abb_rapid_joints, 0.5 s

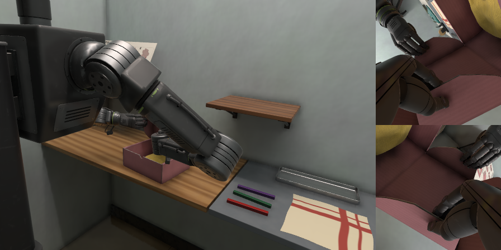R joints 30 47 -70 114 -50 -44 12, 531 -133 193, 95 -30 -8, 31 95 -1, 0, tips 13 33 104, 17 44 105, 4 44 105, -10 43 102, -24 42 92. L joints 40 43 -67 91 -8 17 -28, 574 62 194, 92 -38 -9, 39 92 1, 0, tips 11 -32 105, 18 -44 105, 4 -42 105, -10 -43 102, -23 -45 93. Torso joints 822. Base. Camera -332 -563 528, 87 39 -29, 42 -90 7
T_ROB_R: MoveAbsJ [29.5,47.4,-70.5,114.0,-50.3,-44.0,11.8], vmax, fine, tool0;
T_ROB_R: g_MoveTo 0.0;
T_ROB_R: Set_thumb [12.6,33.1,104.2];
T_ROB_R: Set_index [17.3,43.8,104.8];
T_ROB_R: Set_middle [4.0,44.3,104.8];
T_ROB_R: Set_ring [-10.1,43.4,101.8];
T_ROB_R: Set_little [-23.5,42.2,92.0];
T_ROB_L: MoveAbsJ [39.6,42.7,-66.7,91.0,-7.8,17.1,-27.5], vmax, fine, tool0;
T_ROB_L: g_MoveTo 0.0;
T_ROB_L: Set_thumb [11.4,-31.7,104.6];
T_ROB_L: Set_index [18.4,-44.0,104.8];
T_ROB_L: Set_middle [3.7,-42.3,105.5];
T_ROB_L: Set_ring [-10.1,-42.6,102.5];
T_ROB_L: Set_little [-22.8,-44.5,92.6];
Set_torso [822.2];
Set_base [0.0,0.0,0.0];

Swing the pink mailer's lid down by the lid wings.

T_ROB_R: MoveAbsJ [25.2,46.2,-71.3,112.6,-57.3,-44.0,15.7], vmax, fine, tool0;
T_ROB_R: Set_thumb [16.8,55.0,94.2];
T_ROB_R: Set_index [17.3,34.8,101.8];
T_ROB_R: Set_middle [4.1,41.4,103.6];
T_ROB_R: Set_ring [-10.0,41.3,100.8];
T_ROB_R: Set_little [-23.4,40.2,91.8];
T_ROB_L: MoveAbsJ [31.8,42.8,-62.3,92.2,-7.8,17.6,-32.2], vmax, fine, tool0;
T_ROB_L: Set_thumb [16.3,-56.7,93.6];
T_ROB_L: Set_index [17.6,-37.8,102.3];
T_ROB_L: Set_middle [4.0,-36.2,102.2];
T_ROB_L: Set_ring [-9.9,-38.9,100.5];
T_ROB_L: Set_little [-22.5,-39.9,90.4];
Set_base [0.0,0.1,0.0];
